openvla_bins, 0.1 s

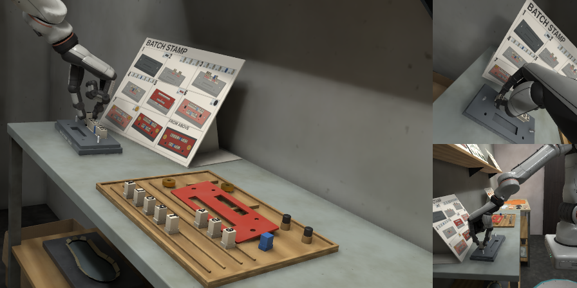R -344 -85 1347, -12 96 27, 83 -5 56, 0, tips 30 48 177, 29 82 178, 7 58 91, -14 53 83, -30 53 77. Base. Camera 388, 12 -95 -27

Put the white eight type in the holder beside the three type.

128 129 129 128 128 128 0 128 128 128 128 128 128 128 128 128 128 128 128 128 128 128 128 128 128
